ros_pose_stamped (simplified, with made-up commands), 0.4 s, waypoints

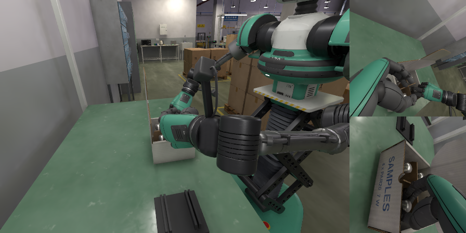R 501 -95 77, 31 -24 -92, 59 81 -2, 19, tips 15 29 124, 24 64 125, 6 64 125, -10 42 56, -22 41 51. L 571 148 247, -51 -85 -16, -84 44 31, 22, tips 15 -28 125, 24 -65 125, 6 -65 125, -10 -41 66, -21 -39 60. Base. Camera 712 506 422, -29 -85 -44, -94 33 -2
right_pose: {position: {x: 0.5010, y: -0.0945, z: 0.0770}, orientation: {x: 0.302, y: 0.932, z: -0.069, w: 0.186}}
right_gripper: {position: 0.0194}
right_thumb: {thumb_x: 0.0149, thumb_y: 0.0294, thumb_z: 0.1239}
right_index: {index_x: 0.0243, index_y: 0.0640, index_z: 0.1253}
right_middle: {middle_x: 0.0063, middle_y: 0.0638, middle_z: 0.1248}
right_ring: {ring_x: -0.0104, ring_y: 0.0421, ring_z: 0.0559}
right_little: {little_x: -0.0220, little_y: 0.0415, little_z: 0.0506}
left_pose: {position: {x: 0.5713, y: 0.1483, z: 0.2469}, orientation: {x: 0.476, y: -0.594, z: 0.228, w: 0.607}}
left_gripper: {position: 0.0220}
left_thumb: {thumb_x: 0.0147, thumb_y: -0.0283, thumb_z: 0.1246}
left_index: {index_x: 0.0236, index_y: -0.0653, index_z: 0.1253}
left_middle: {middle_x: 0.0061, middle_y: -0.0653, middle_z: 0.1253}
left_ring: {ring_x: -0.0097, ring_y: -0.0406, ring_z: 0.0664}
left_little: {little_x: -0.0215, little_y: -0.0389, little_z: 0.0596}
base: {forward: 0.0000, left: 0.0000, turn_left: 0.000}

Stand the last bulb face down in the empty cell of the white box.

right_pose: {position: {x: 0.5011, y: -0.0946, z: 0.0785}, orientation: {x: 0.302, y: 0.933, z: -0.069, w: 0.186}}
right_gripper: {position: 0.0203}
right_thumb: {thumb_x: 0.0149, thumb_y: 0.0281, thumb_z: 0.1240}
right_index: {index_x: 0.0242, index_y: 0.0650, index_z: 0.1253}
right_middle: {middle_x: 0.0063, middle_y: 0.0648, middle_z: 0.1248}
right_ring: {ring_x: -0.0106, ring_y: 0.0424, ring_z: 0.0557}
right_little: {little_x: -0.0214, little_y: 0.0410, little_z: 0.0514}
left_pose: {position: {x: 0.5713, y: 0.1482, z: 0.2468}, orientation: {x: 0.475, y: -0.594, z: 0.228, w: 0.607}}
left_thumb: {thumb_x: 0.0143, thumb_y: -0.0282, thumb_z: 0.1245}
left_index: {index_x: 0.0234, index_y: -0.0654, index_z: 0.1253}
left_middle: {middle_x: 0.0061, middle_y: -0.0654, middle_z: 0.1249}
left_ring: {ring_x: -0.0098, ring_y: -0.0406, ring_z: 0.0658}
left_little: {little_x: -0.0211, little_y: -0.0394, little_z: 0.0593}
base: {forward: 0.0002, left: 0.0000, turn_left: 0.000}
